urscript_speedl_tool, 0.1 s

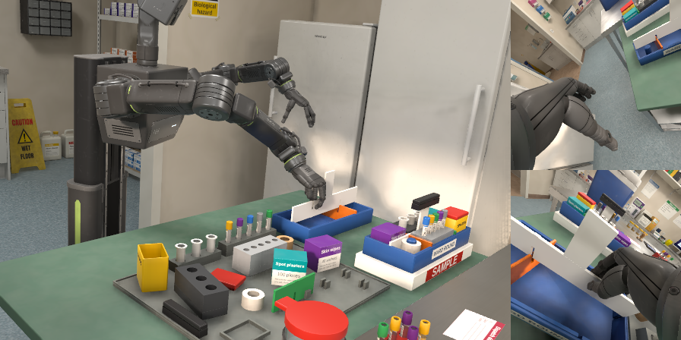R 216 476 1421, 21 98 1, 69 -14 -71, 0, tips 12 33 103, 20 44 105, 5 44 106, -9 36 47, -18 36 43. L 176 323 1851, 0 100 0, -95 0 31, 81, tips 13 10 103, 18 -89 104, 3 -90 105, -11 -90 102, -24 -88 86. Base. Camera 552, 2 27 96, 100 -9 0

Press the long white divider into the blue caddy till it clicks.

speedl(in_tool([-0.001, -0.008, 0.002, 0.00, 0.01, -0.07]), a=5) # right
rq_move(255) # right
set_thumb([0.000, 0.000, 0.000]) # right
set_index([0.000, 0.000, 0.000]) # right
set_middle([0.000, 0.000, 0.000]) # right
set_ring([0.000, 0.000, 0.000]) # right
set_little([0.000, 0.000, 0.000]) # right
speedl(in_tool([0.000, 0.000, 0.000, 0.00, 0.00, 0.00]), a=5) # left
rq_move(0) # left
set_thumb([0.000, 0.000, 0.000]) # left
set_index([0.000, 0.000, 0.000]) # left
set_middle([0.000, 0.000, 0.000]) # left
set_ring([0.000, 0.000, 0.000]) # left
set_little([0.000, 0.000, 0.000]) # left
set_base([0.000, 0.000, 0.00])
